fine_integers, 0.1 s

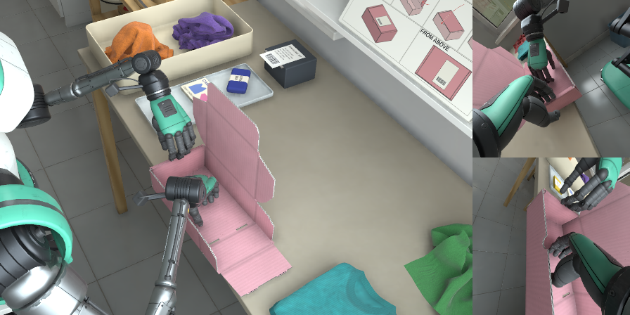R 462 -26 799, 17 -8 -98, 47 88 1, 44, tips 15 17 124, 21 76 125, 4 76 125, -12 77 122, -28 79 109. L 461 128 867, 0 -1 -100, -7 100 -1, 26, tips 15 -25 124, 21 -67 125, 4 -66 124, -13 -69 122, -28 -71 109. Base. Camera 80 -850 1871, 36 61 -70, 87 -50 1
46202,-2609,79864,7091,28652,-534,4399,1532,1722,12422,2085,7635,12531,428,7608,12487,-1235,7708,12157,-2752,7871,10924,46123,12811,86710,-1044,31390,-102,2593,1500,-2546,12419,2110,-6661,12486,419,-6617,12395,-1282,-6888,12155,-2768,-7058,10887,0,0,0

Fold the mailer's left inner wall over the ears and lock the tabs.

46184,-2900,79171,7085,28752,-857,4049,1534,1733,12423,2124,6903,12458,432,7624,12476,-1232,7712,12153,-2713,7807,10918,46130,12929,85666,-1042,31483,171,3032,1544,-2559,12356,2112,-7048,12640,419,-7093,12664,-1278,-6830,12161,-2778,-7047,10886,-13,4,1
